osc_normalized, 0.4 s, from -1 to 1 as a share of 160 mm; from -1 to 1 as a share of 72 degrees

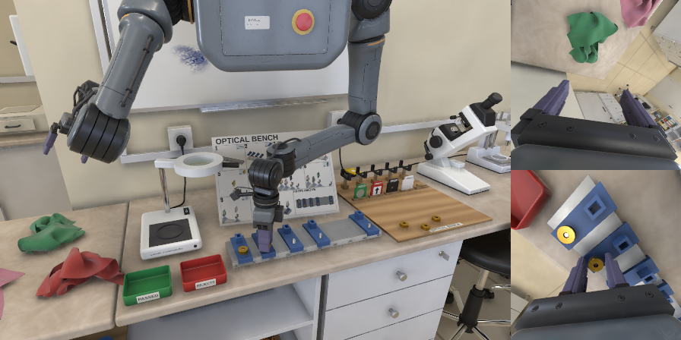R -73 21 51, 0 0 -100, 93 -37 0, 34. L 191 592 257, 0 57 -82, -48 72 50, 94. Base. Camera -766 142 562, 91 -13 -39, -14 -99 -2

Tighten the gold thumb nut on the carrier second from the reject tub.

[-0.001, -0.003, 0.000, 0.000, -0.003, 0.687, 0.27, 0.000, 0.000, 0.000, 0.000, 0.000, 0.000, -1.00, 0.000, 0.000, 0.000]
